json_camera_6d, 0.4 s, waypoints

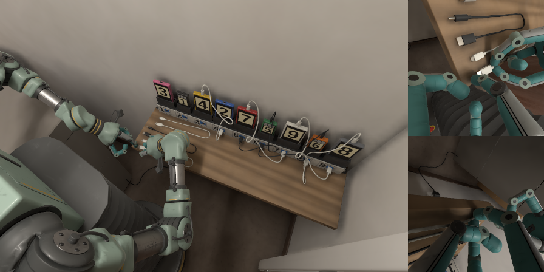R -233 54 1002, -59 13 80, -71 -56 -43, 13, tips 0 28 102, 7 0 141, -8 0 140. L -287 36 1011, 71 42 57, 69 -25 -68, 11, tips 0 -1 146, 16 -10 108, -17 -10 109. Base. Camera 1705, -5 -48 -88
{"right": {"position": [-0.233, 0.054, 1.002], "rotation": [-0.391, 0.818, -0.422, -0.705, -0.561, -0.433], "gripper": 0.013, "thumb": [0.000, 0.028, 0.102], "index": [0.007, 0.000, 0.141], "middle": [-0.008, 0.000, 0.140]}, "left": {"position": [-0.287, 0.036, 1.011], "rotation": [0.143, -0.871, 0.470, 0.693, -0.251, -0.676], "gripper": 0.011, "thumb": [0.000, -0.001, 0.146], "index": [0.016, -0.010, 0.108], "middle": [-0.017, -0.010, 0.109]}, "base": [0.000, 0.000, 0.000]}

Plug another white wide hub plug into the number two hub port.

{"right": {"position": [-0.233, 0.054, 1.002], "rotation": [-0.391, 0.818, -0.422, -0.705, -0.561, -0.433], "gripper": 0.012, "thumb": [0.000, 0.028, 0.100], "index": [-0.007, -0.001, 0.133], "middle": [0.008, 0.002, 0.132]}, "left": {"position": [-0.287, 0.037, 1.010], "rotation": [0.143, -0.871, 0.470, 0.693, -0.250, -0.676], "gripper": 0.010, "thumb": [0.000, 0.000, 0.146], "index": [0.016, -0.010, 0.109], "middle": [-0.017, -0.010, 0.108]}, "base": [0.000, 0.000, 0.000]}
